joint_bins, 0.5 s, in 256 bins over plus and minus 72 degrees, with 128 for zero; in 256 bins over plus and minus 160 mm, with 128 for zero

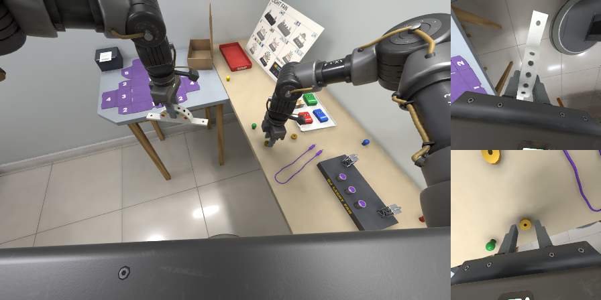R joints 94 20 -127 90 -54 4 -115, 545 -203 36, 0 1 -100, -100 -9 0, 35. L joints 108 16 -114 90 -71 17 62, 563 149 201, 0 0 -100, -98 19 0, 25. Torso joints 759. Base. Camera 120 -3 641, 54 -2 -84, -4 -100 0

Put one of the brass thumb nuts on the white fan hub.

124 125 127 123 129 127 127 0 128 128 128 128 128 128 128 0 128 128 128 128
